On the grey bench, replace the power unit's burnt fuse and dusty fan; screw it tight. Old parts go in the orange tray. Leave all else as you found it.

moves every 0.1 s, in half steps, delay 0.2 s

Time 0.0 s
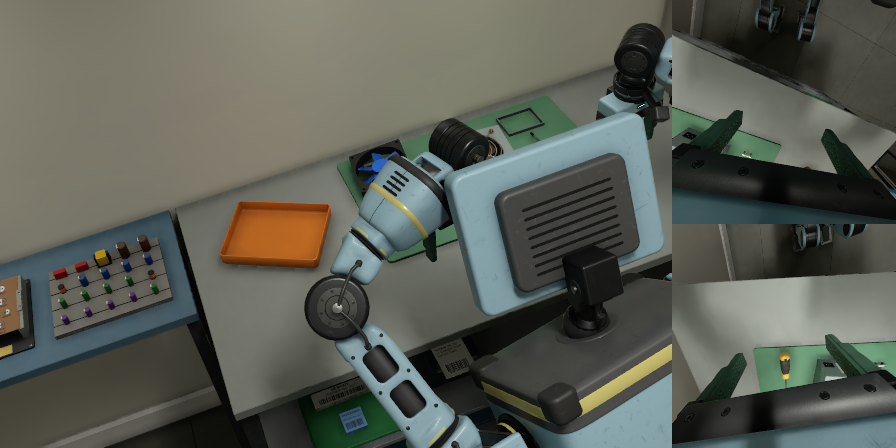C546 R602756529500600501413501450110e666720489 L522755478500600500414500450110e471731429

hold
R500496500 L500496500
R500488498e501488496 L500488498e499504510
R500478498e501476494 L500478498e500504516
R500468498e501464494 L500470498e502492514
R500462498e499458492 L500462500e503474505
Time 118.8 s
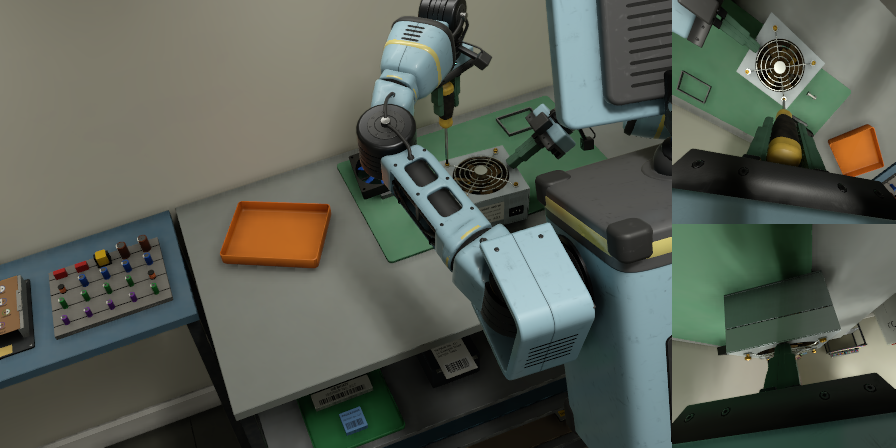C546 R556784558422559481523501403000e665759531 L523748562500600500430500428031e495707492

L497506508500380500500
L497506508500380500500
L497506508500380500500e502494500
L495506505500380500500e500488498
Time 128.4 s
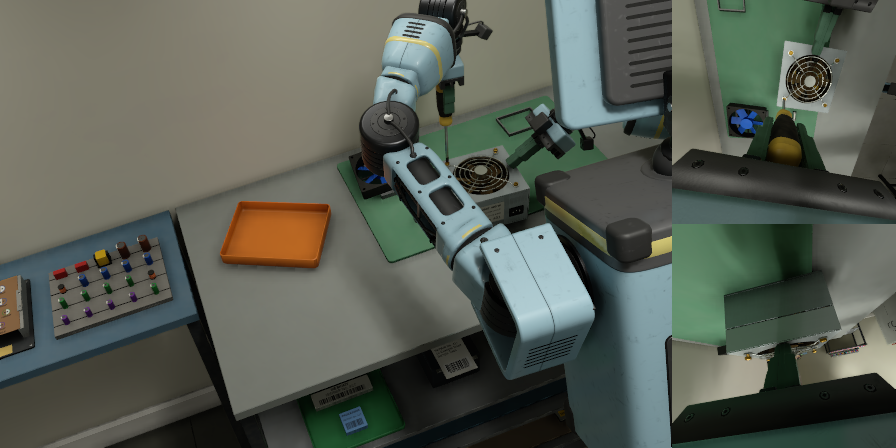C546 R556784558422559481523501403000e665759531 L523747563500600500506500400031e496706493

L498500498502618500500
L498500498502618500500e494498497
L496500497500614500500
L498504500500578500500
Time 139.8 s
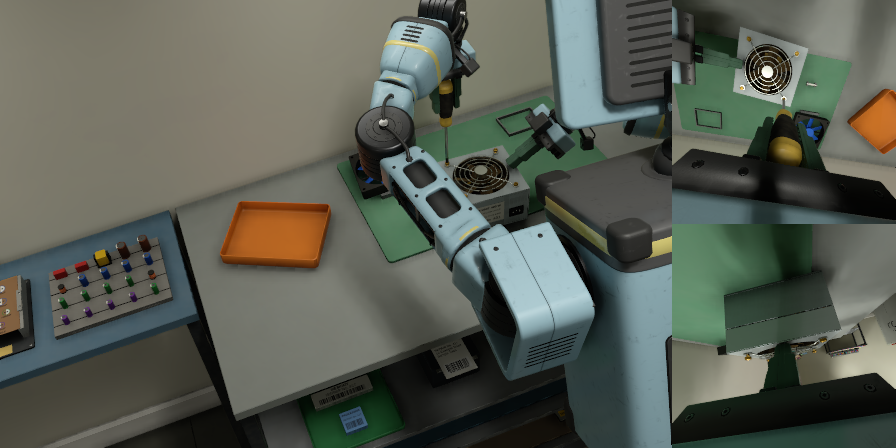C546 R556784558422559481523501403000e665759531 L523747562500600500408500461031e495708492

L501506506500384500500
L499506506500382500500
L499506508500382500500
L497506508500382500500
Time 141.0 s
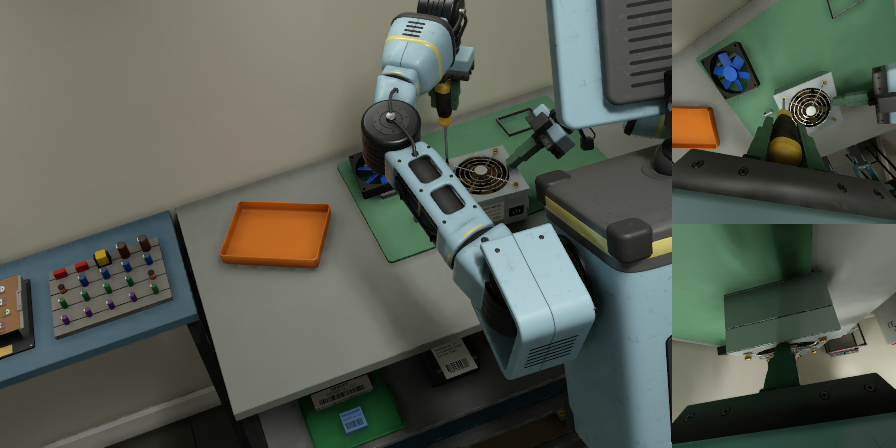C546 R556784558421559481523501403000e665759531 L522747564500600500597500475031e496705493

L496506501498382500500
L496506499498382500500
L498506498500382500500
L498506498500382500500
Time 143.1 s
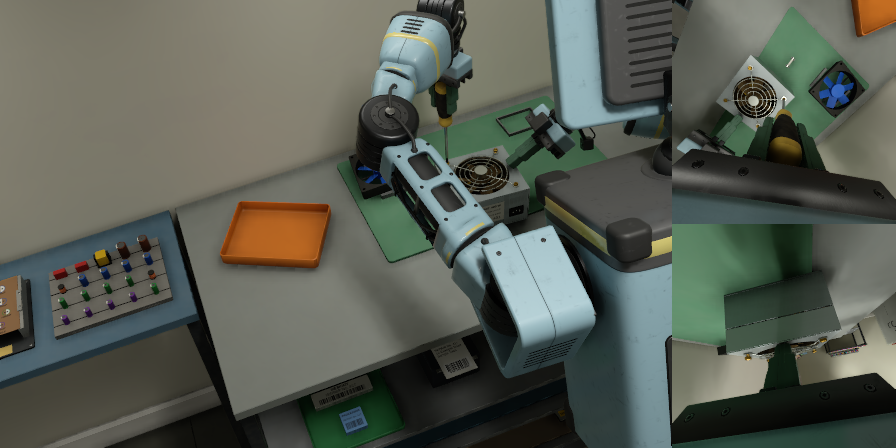C546 R556784558421559481523501403000e665759531 L522747562500600500434500575031e495701491

L497498506502608500500
L497502506500610500500
L499502506500610500500
L501500506502610500500
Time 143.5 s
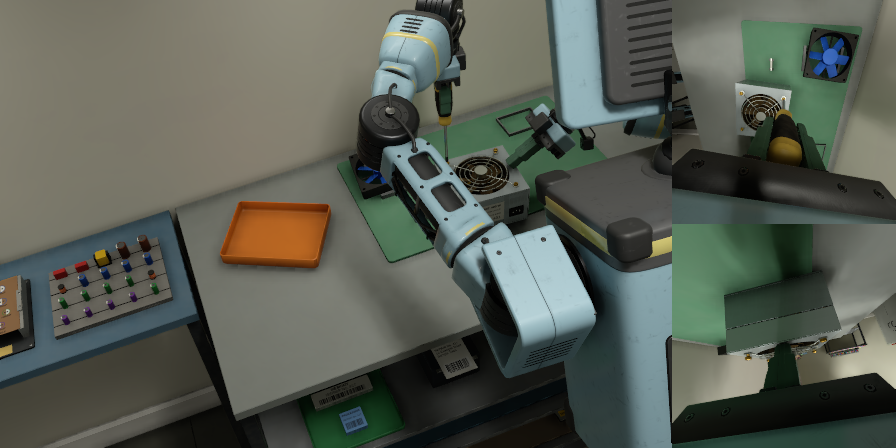C546 R556784558422559481523501403000e665759531 L521747563500600500494500600031e495701491

L499500506502608500500
L499500504500610500500
L503502505500610500500
L503500505500610500500
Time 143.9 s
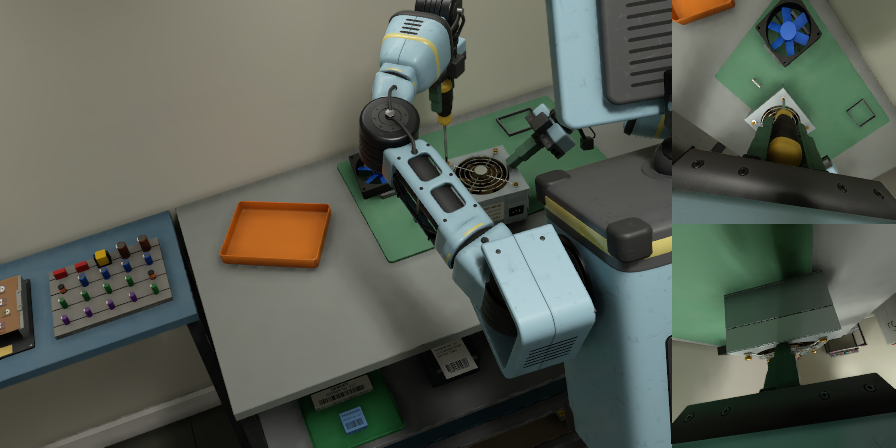C546 R556784558422559481523501403000e665759531 L521747564500600500569500572031e496703492

L504500503500610500500
L504500503502610500500
L504502503502608500500
L504502501500608500500
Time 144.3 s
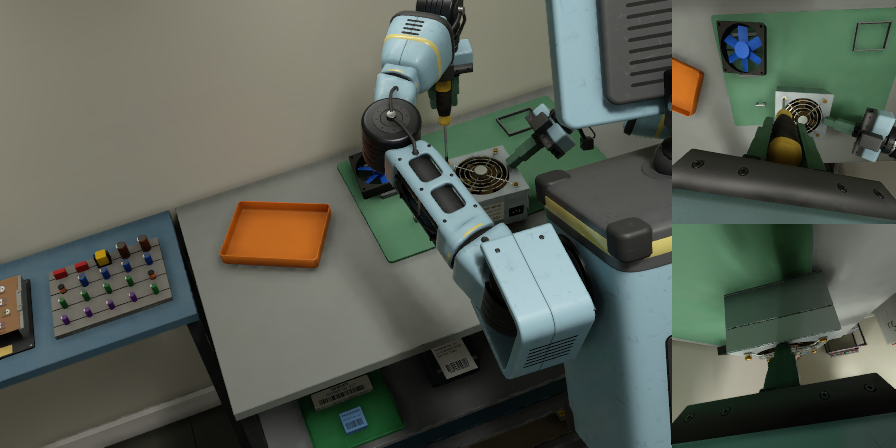C546 R556784558422559481523501403000e665759531 L522747564500600500600500498031e497704493

L504500501500610500500
L502502500500590500500
L500508500500546500500
L500510502500492500500
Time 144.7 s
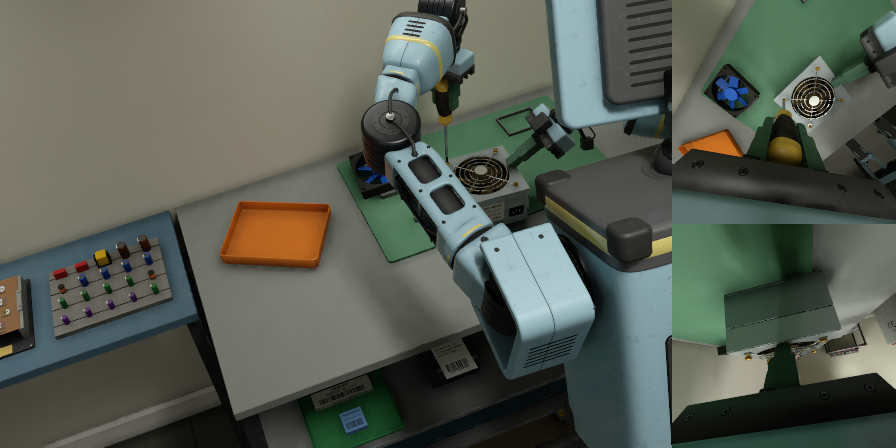C546 R556784558422559481523501403000e665759531 L523747564500600500563500423031e497706493

L497508504500438500500e498494498
L495506505500402500500
L495506503500390500500
L495506503500390500500
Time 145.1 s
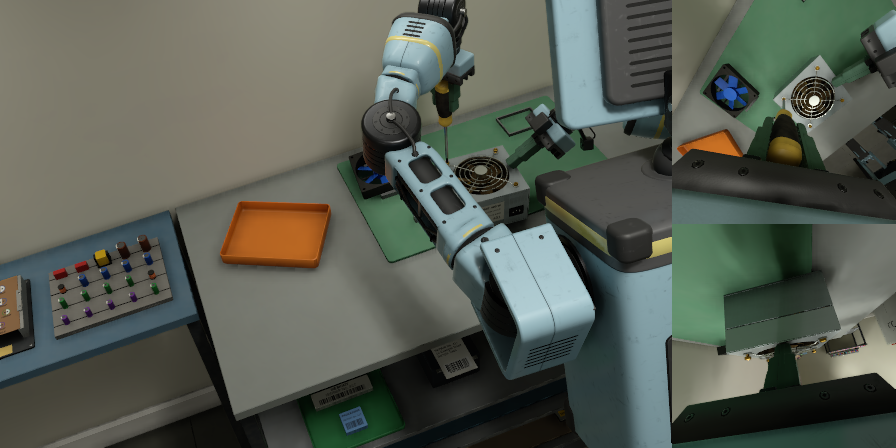C546 R556784557421559481523501403000e665759531 L523747564500600500586500449031e496705493

L495506503500388500500
L494506501498388500500
L494506501500388500500
L496506499500388500500
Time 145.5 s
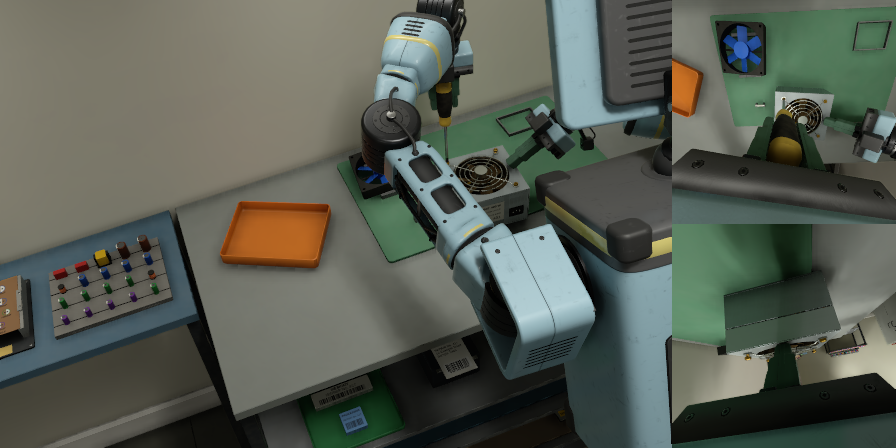C546 R556784558421559481523501403000e665759531 L522747564500600500598500518031e496704493

L496506499500386500500
L496506499498388500500
L498506498498388500500
L498506498500388500500e495492495
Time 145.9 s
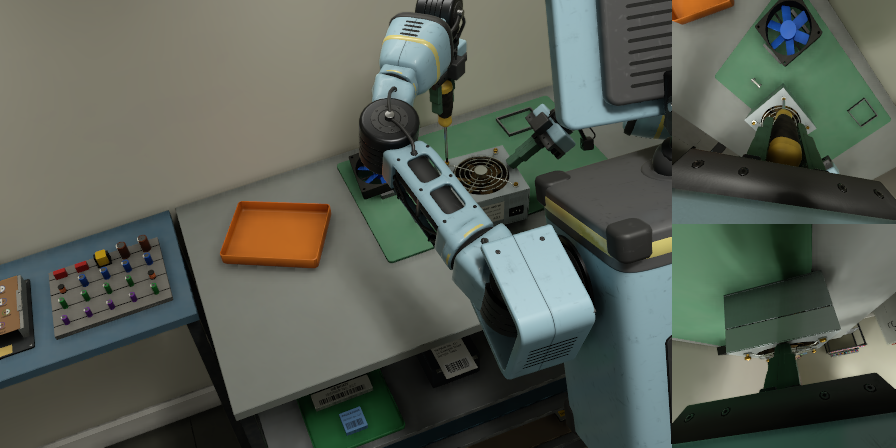C546 R556784558421559481523501403000e665759531 L521747563500600500544500590031e495703492

L498506498500390500500
L500506498498388500500
L502506498498388500500
L502506500498410500500
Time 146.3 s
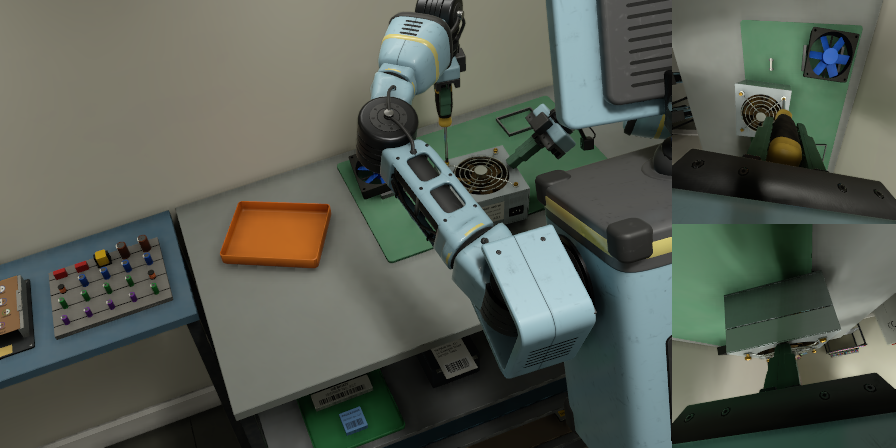C546 R556784558422559481523501403000e665759531 L521747562500600500474500597031e495702491

L500506500500452500500
hold
hold
hold
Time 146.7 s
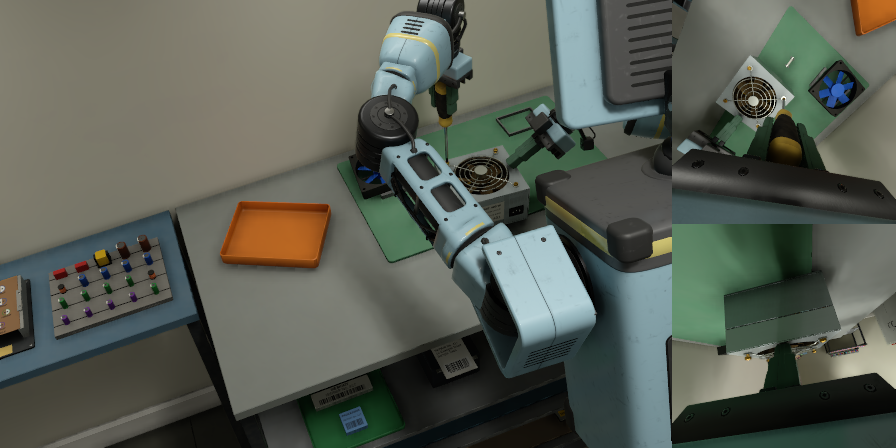C546 R556784558422559481523501403000e665759531 L522747562499600501430499571031e495701491

L500490502498506500500
L500476502498518500500
L504478501500542500500
L510492497502566500500
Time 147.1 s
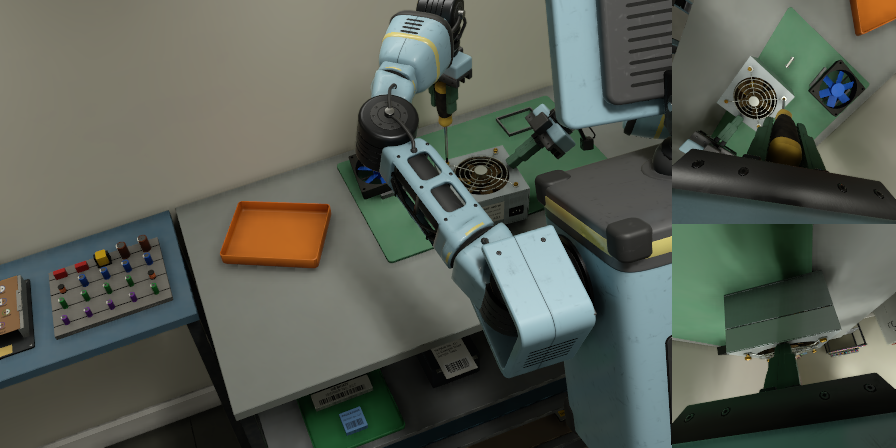C546 R556784558421559481523501403000e665759531 L522746562500600500432500574031e495701491

L515500494500590500500
L517500492500602500500e498498498
L521500493500608500500
L521500493500610500500
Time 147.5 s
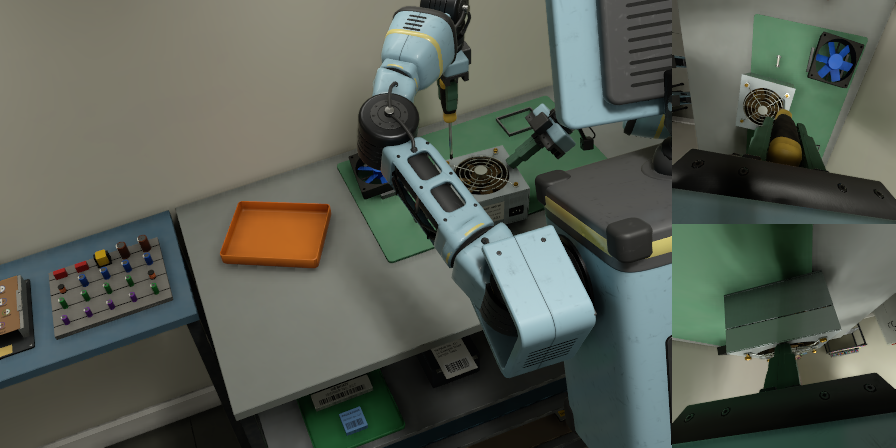C546 R556784558422559481523501403000e665759531 L525744561500600500491500600031e495700491

L523500493500610500500
L523502493500612500500
L523500493502610500500
L523500491502610500500
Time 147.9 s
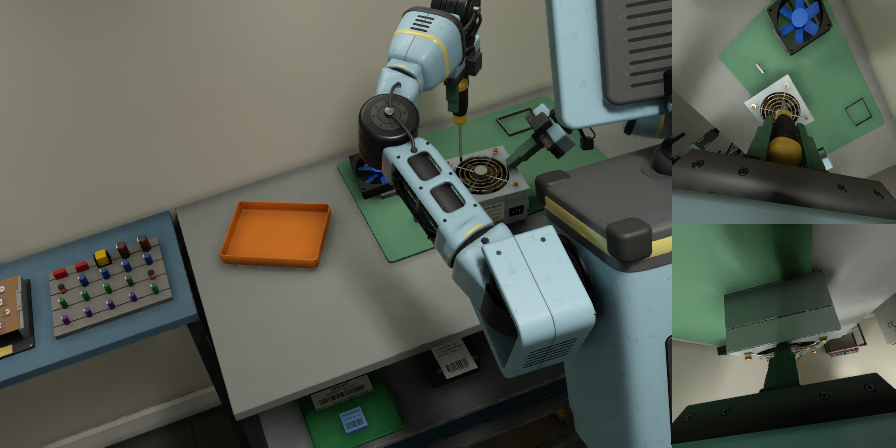C546 R556784558422559481523501403000e665759531 L529744559500600500559500580031e495701491

L524498489500610500500
L524500489500612500500
L526500490500612500500
L526502490500610500500
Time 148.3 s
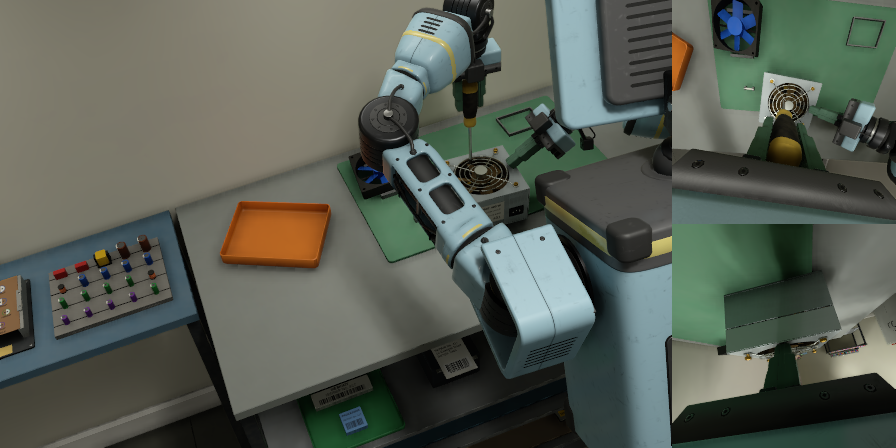C546 R556784558422559481523501403000e665759531 L535744556500600501600500500031e496703492

L524500487500610500500e504498503
L524500485500610500500
L524498485500610500500
L522500485500610500500
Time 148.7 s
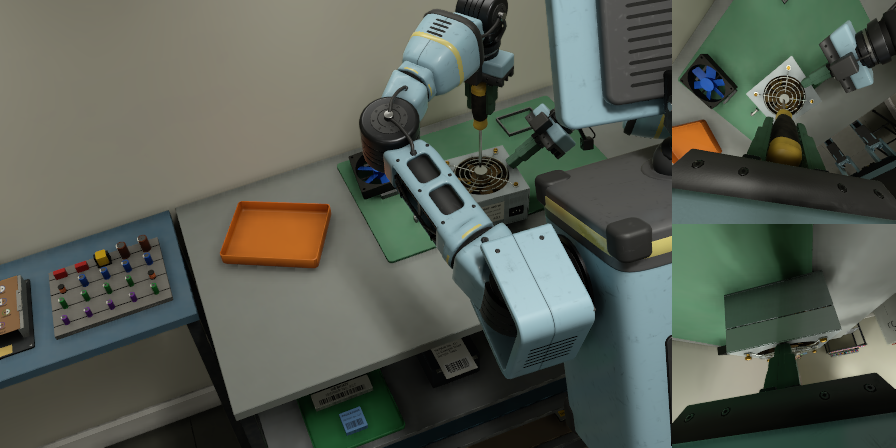C546 R556784558422559481523501403000e665759531 L541744553500600500567500426031e496703492

L522500485500612500500
L520502485500610500500
L520500485500610500500
L520498485500610500500
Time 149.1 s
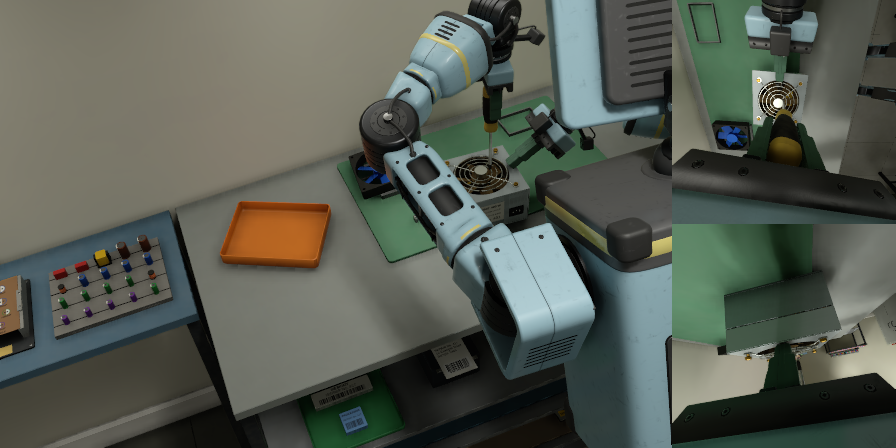C546 R556784558422559481523501403000e665759531 L545744550500600500500500400031e496705493

L520500487500610500500
L518500486500610500500e504490501
L518500486500612500500e499480494
L516498486500610500500e502488498
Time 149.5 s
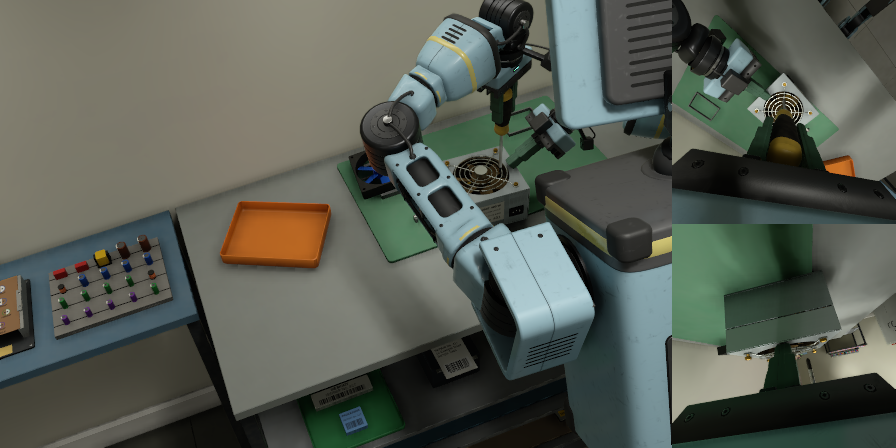C546 R556784558422559481523501403000e665759531 L550744546500600500420500441031e497706493

L516500488500610500500e504502503
L516500490500606500500
L513502492500592500500
L511500493500572500500
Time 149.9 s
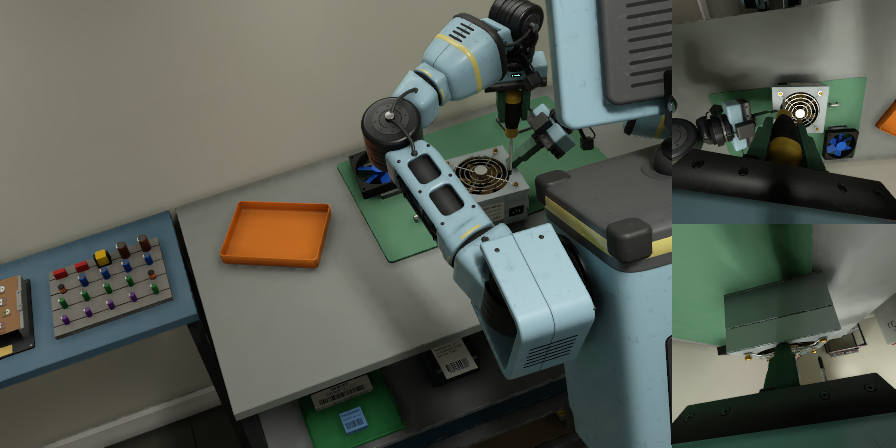C546 R556784558421559481523501403000e665759531 L554743544500600500400500509031e497704493

L507500497500540500500
L502500500500514500500
hold
hold
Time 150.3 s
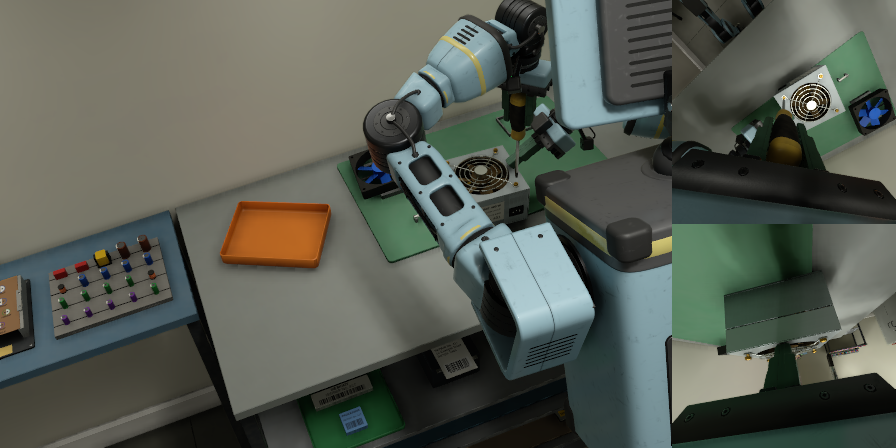C546 R556784558421559481523501403000e665759531 L556743542500600500414500551031e498706494

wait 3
L498510502
L498520502
L498522502
L500516502
L500512502
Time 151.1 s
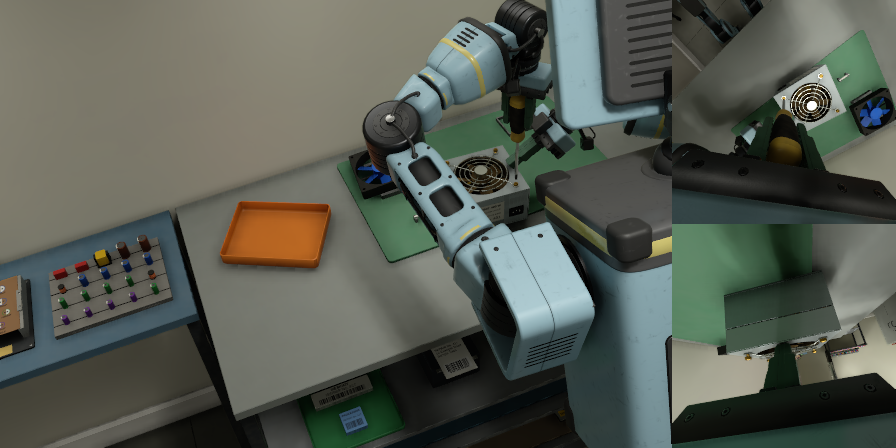C546 R556784558421559481523501403000e665759531 L555746542500600500414500551031e498707494

L500512502
hold
hold
hold
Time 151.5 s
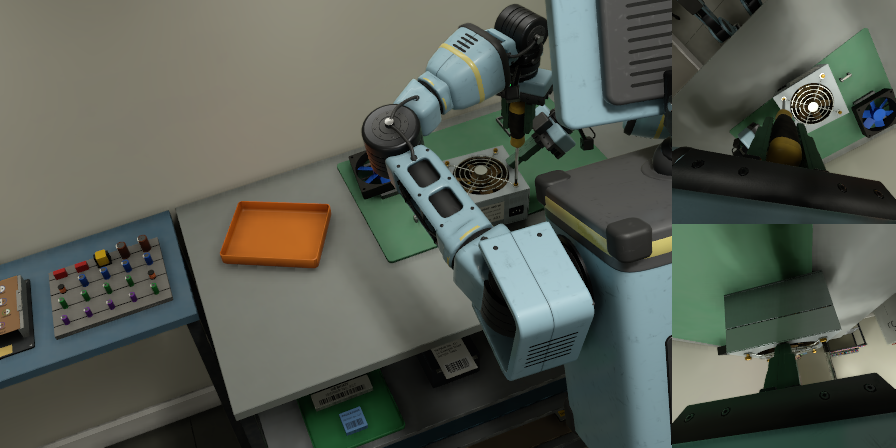C546 R556784558422559481523501403000e665759531 L556748542500600500414500551031e497709494

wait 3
L500508502500492500500
L502508502500452500500
L504508503498410500500
L504506503498390500500
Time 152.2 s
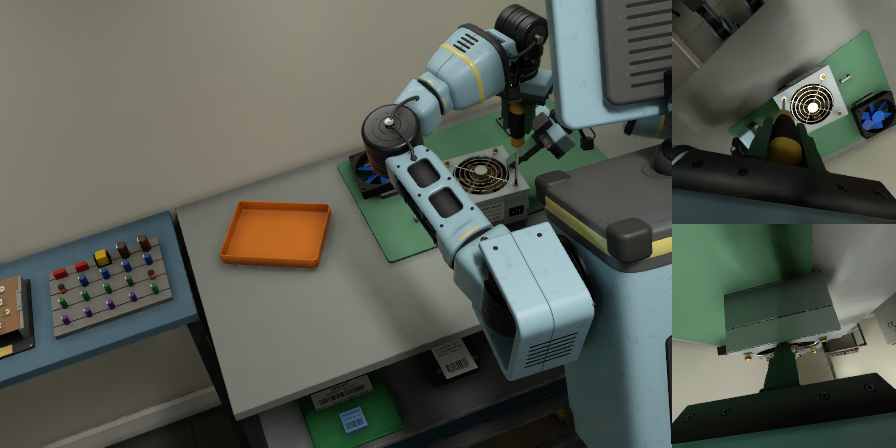C546 R556784558422559481523501403000e665759531 L556748542500600500410500544031e497709494

L504508503500384500500e504488501
L503508505500382500500e502486498
L501508506498382500500e502488498
L501504506498384500500
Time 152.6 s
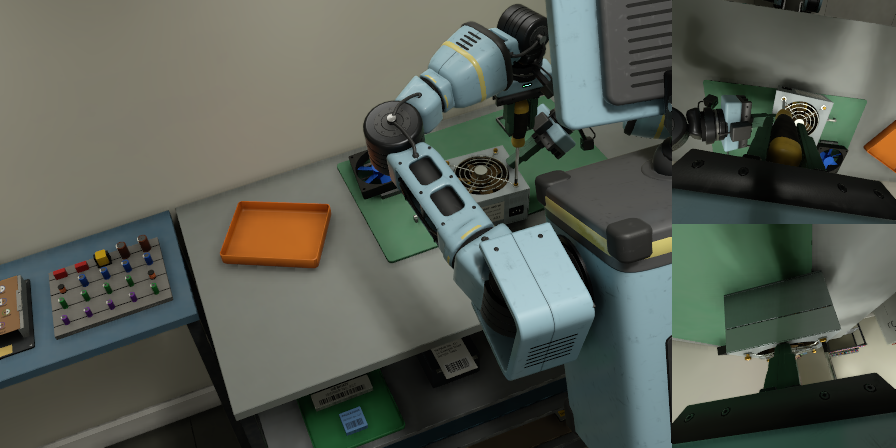C546 R556784558422559481523501403000e665759531 L557748542500600500411500455031e498706494

L501504506500384500500
L501504504500384500500
L499506506500384500500
L499504506500384500500
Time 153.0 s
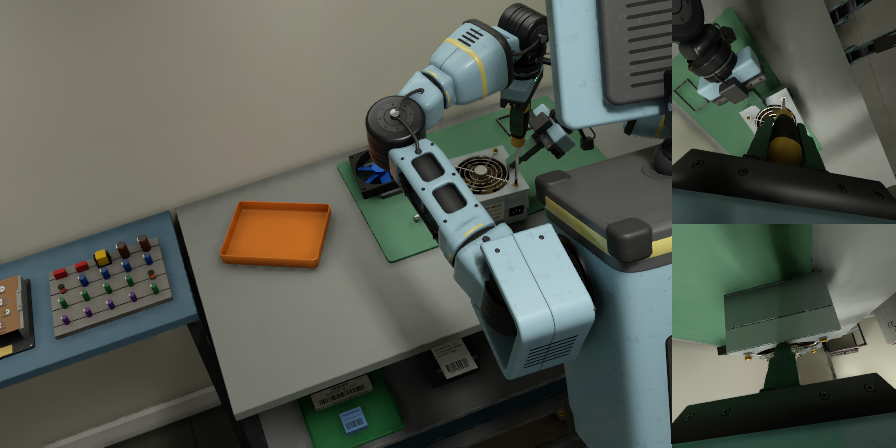C546 R556784558421559481523501403000e665759531 L557748543500600500465500406031e499704494

L497504506500384500500
L497504506498382500500e504484499
L495504505498384500500
L497506504500384502500
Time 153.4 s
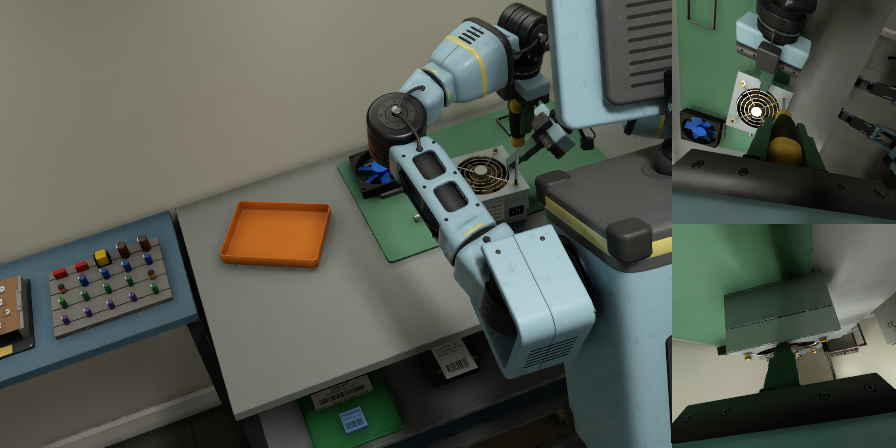C546 R556784558421559481523501403000e665759531 L557748544500600500549500413031e499702494

L496506501500384502500
L496506501500384500500
L494506501498384500500e499482494
L496506501498384500500
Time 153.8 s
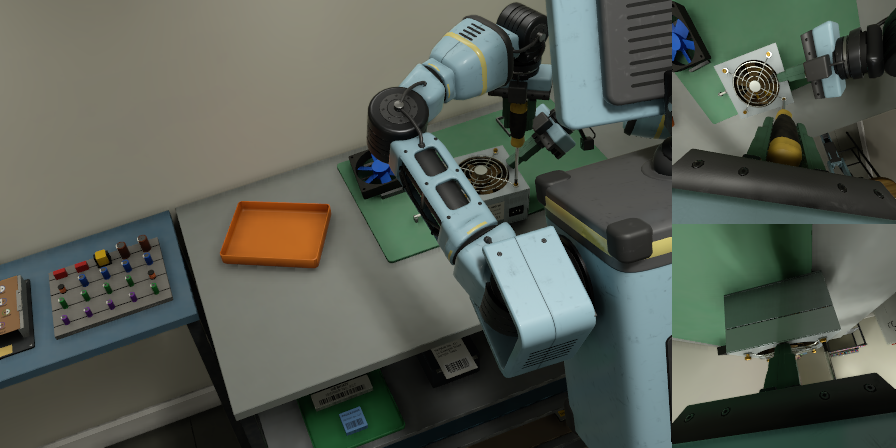C546 R556784558422559481523501403000e665759531 L556748544500600501600500492031e499699492

L496506499498386500500
L498506500498386500500
L498506498498384500500
L498506498498384500500e503478492
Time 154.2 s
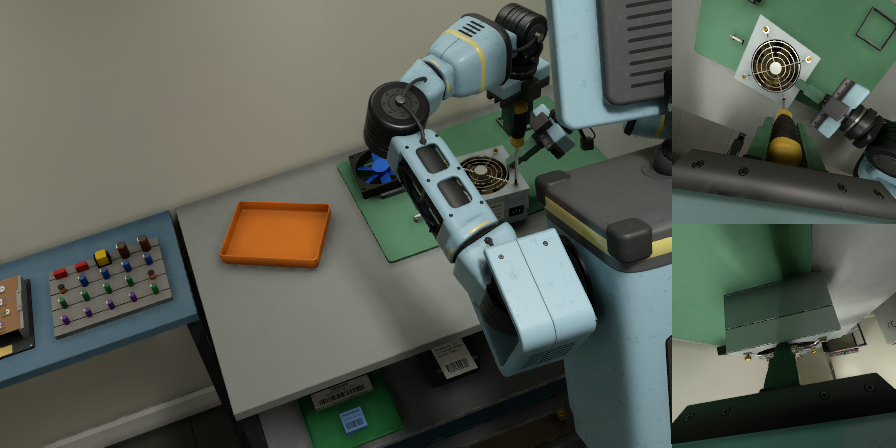C546 R556784558421559481523501403000e665759531 L555748544500600500578499563031e499695491

L500506498498392500500
L500506500498432500500
L500506500500476500500
hold
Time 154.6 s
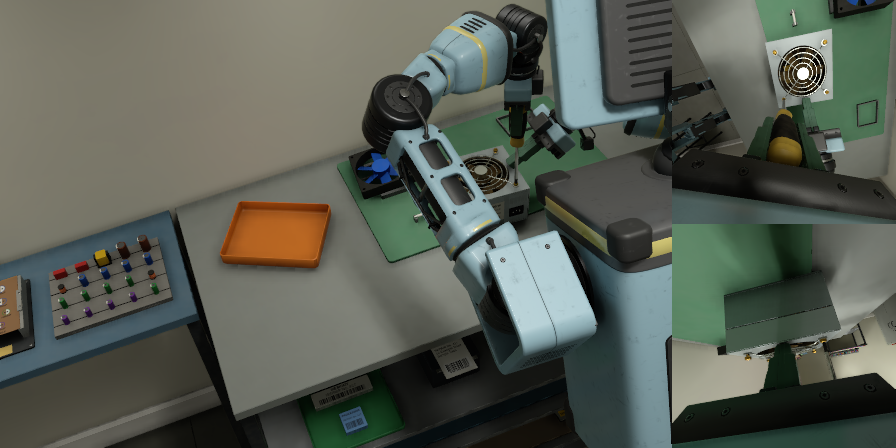C546 R556784558422559481523501403000e665759531 L555748543500600500509500600031e499691490

L500506502
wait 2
L500500502
L500496502500508500500
L499494504500548500500
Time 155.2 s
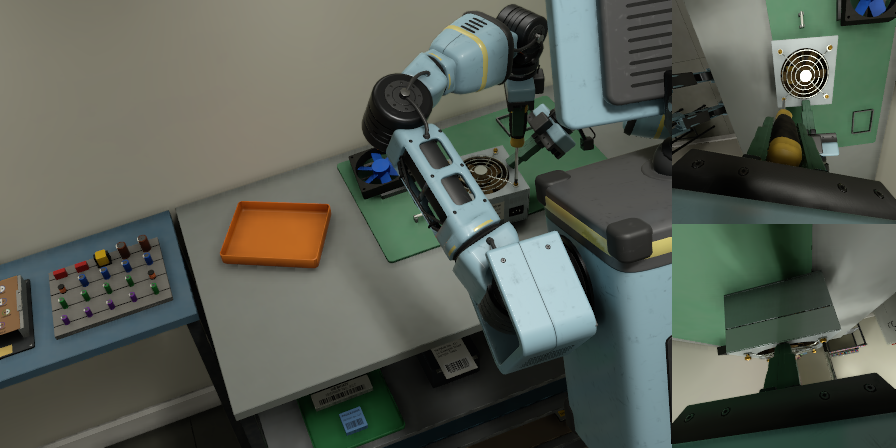C546 R556784558422559481523501403000e665759531 L555748543500600501505499600031e499690490

L499496506500592500500
L501500506500614500500
L501502506500618500500
L501500504502616500500e503514508
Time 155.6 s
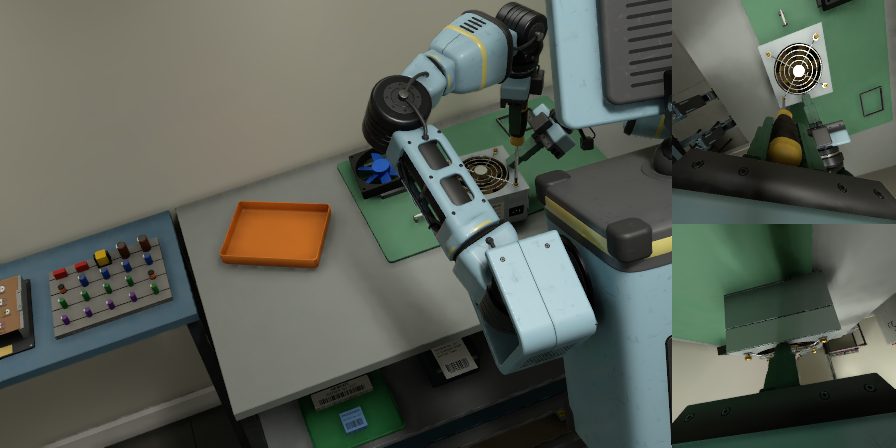C546 R556784558422559481523501403000e665759531 L555747544500600500549500587031e499694491

L503500505502616500500
L504500503500618500500
L504502503500616500500
L504500503502616500500
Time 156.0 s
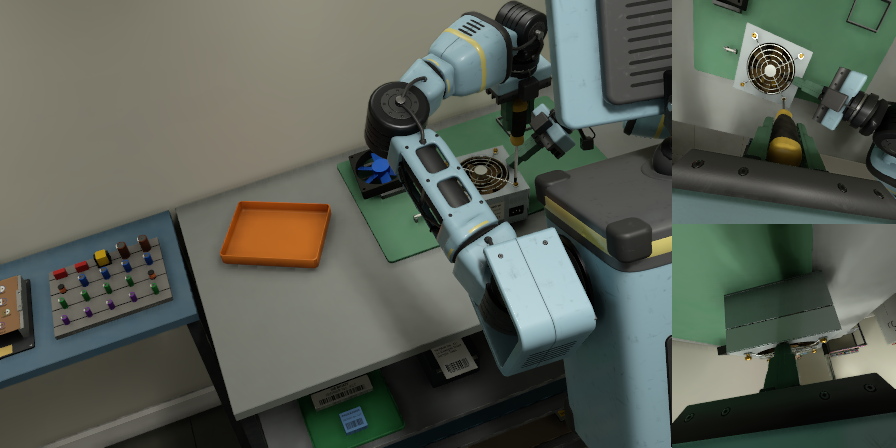C546 R556784558422559481523501403000e665759531 L555747544500600500596500528031e499696492

L504500501500618500500e501512504
L504500499500618500500
L504500499500616500500
L502502498500618500500
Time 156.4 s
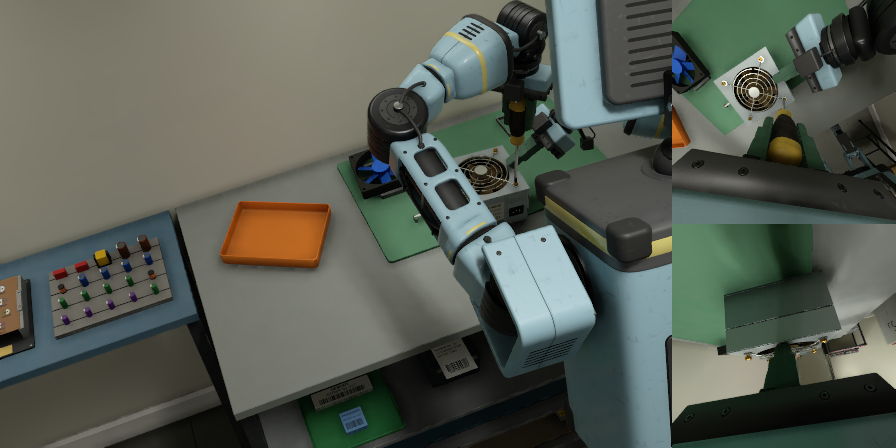C546 R556784558422559481523501403000e665759531 L556747544500600500576500435031e499701493

L500500498500618500500e496508499
L500502498500618500500
L500500498502618500500
L498500498500616500500
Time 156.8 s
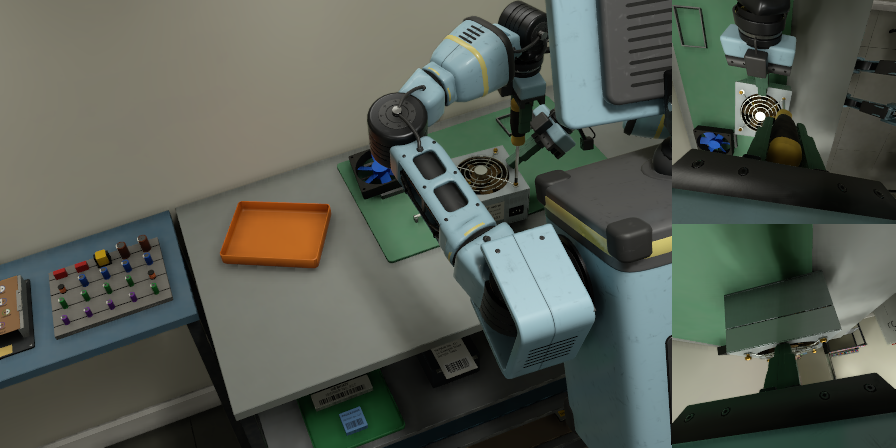C546 R556784558421559481523501403000e665759531 L557748544500600500508500400031e499703494

L496500497500616500500
L496500497500618500500
L496500497500618500500e496508499
L496500499500618500500
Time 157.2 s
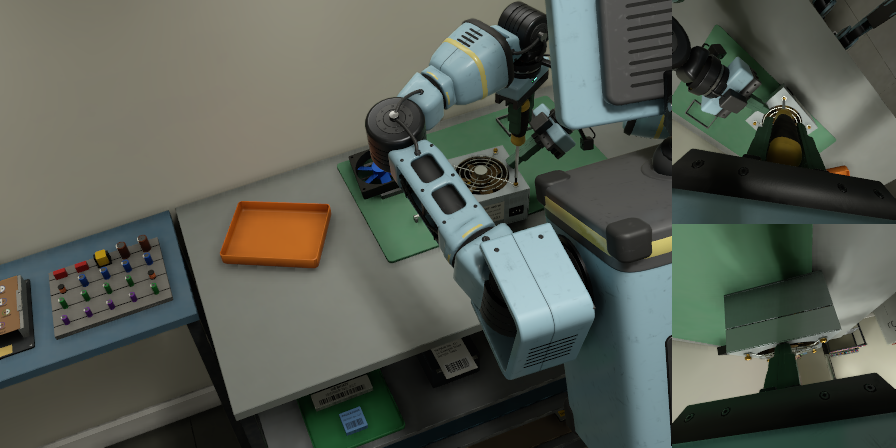C546 R556784558421559481523501403000e665759531 L557748543500600500429500430031e499706494

L496502501500608500500
L498506502500568500500
L500510502500518500500e498494498
L502508502500456500500e497470492
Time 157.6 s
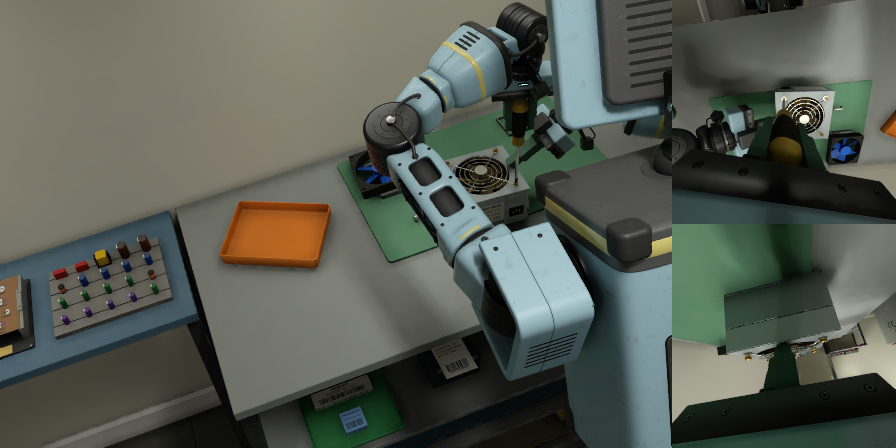C546 R556784558421559481523501403000e665759531 L556748542500600500401500515031e498708495

L502506502500406500500e501470494
L503506505500386500500
L503506505498382500500
L503506507498382500500
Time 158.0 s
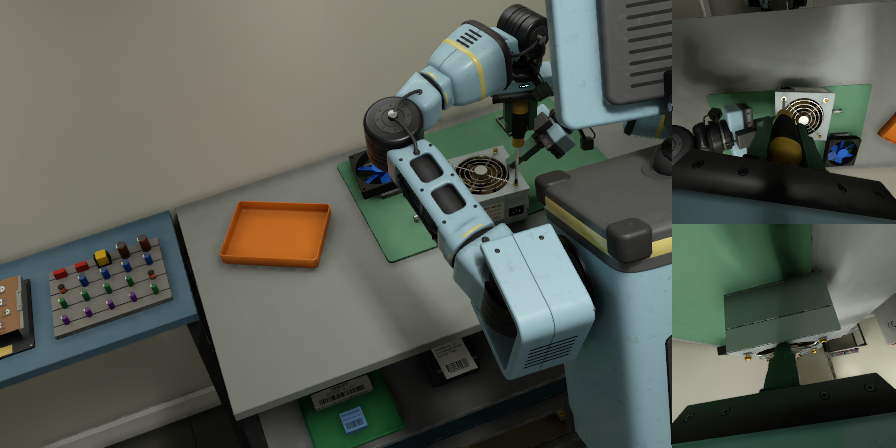C546 R556784558422559481523501403000e665759531 L556748542500600500401500484031e498704493

L501506506500380500500
L501506506500382500500e503484496
L499506506500382500500
L499506506500382500500
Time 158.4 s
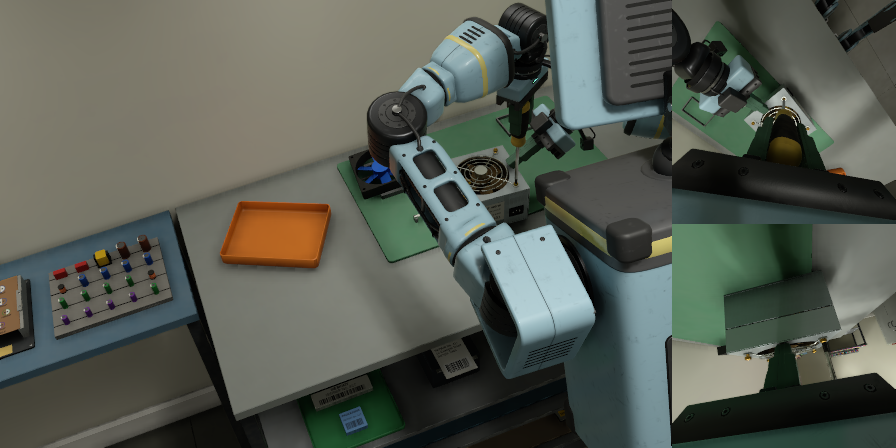C546 R556784558421559481523501403000e665759531 L557748543500600500449500414031e499702494

L499506506500382500500
L497506506500380500500e503482496
L497506506500382500500
L495506505500386500500
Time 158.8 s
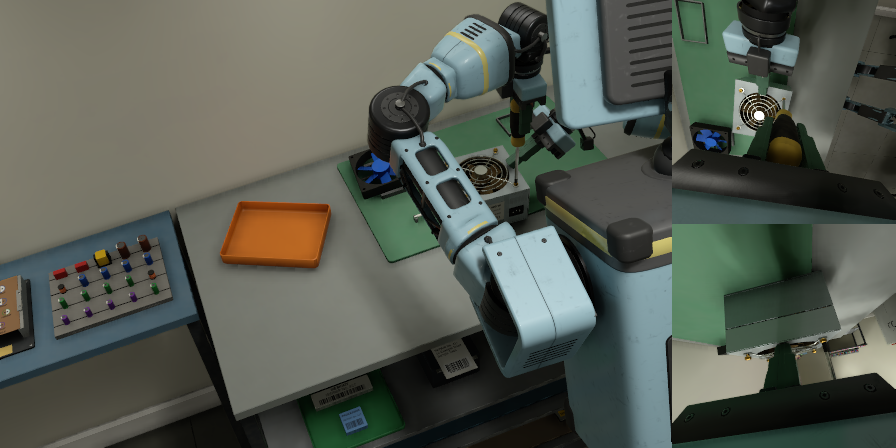C546 R556784558422559481523501403000e665759531 L557748544500600500545500411031e500697492

L495506503500390500500
L495506503500388500500
L496506501500384500500
L496506501500382500500
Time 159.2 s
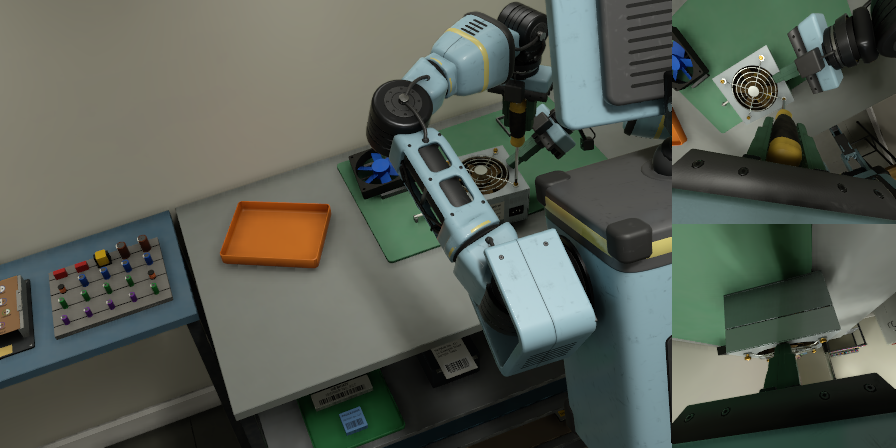C546 R556784558421559481523501403000e665759531 L556748544500600500597500474031e500694491

L496506501498384500500
L496506499498382500500
L498506498500382502500
L498506498500382502500
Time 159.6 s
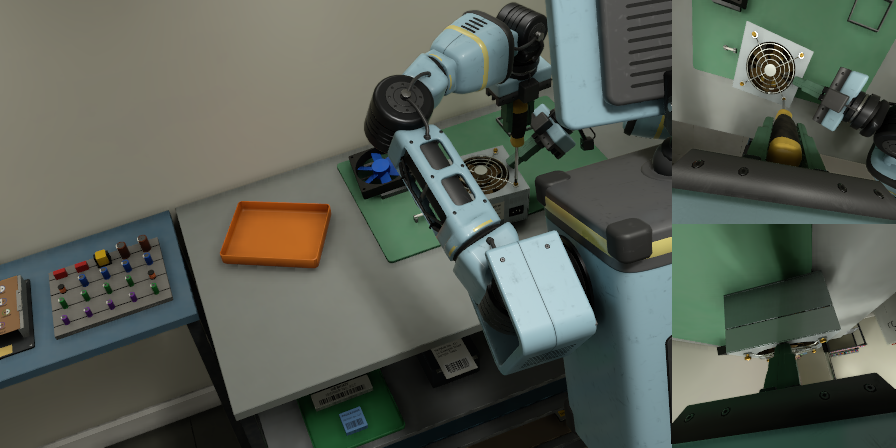C546 R556784558421559481523501403000e665759531 L555748544500600500581500558031e500690490

L498506498498386500500
L498506500500422500500
L500506500500468500500
hold
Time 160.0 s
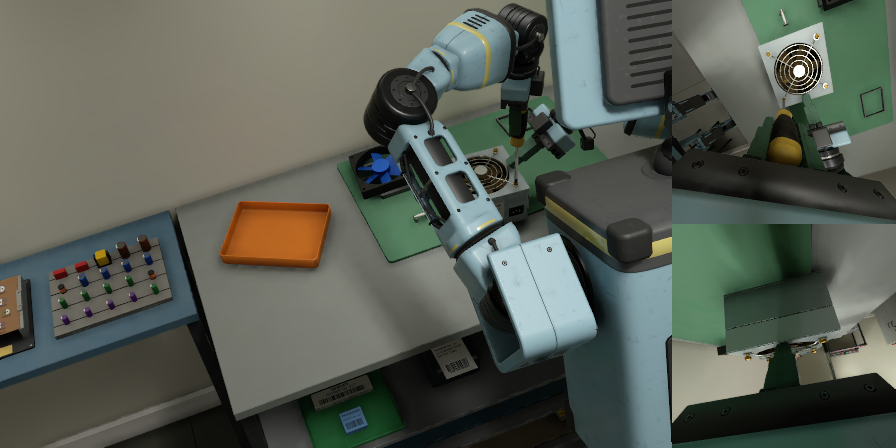C546 R556784558421559481523501403000e665759531 L555748543500600500519500598031e501687489

hold
L500500502
L500496502500508500500
L499494504500548500500
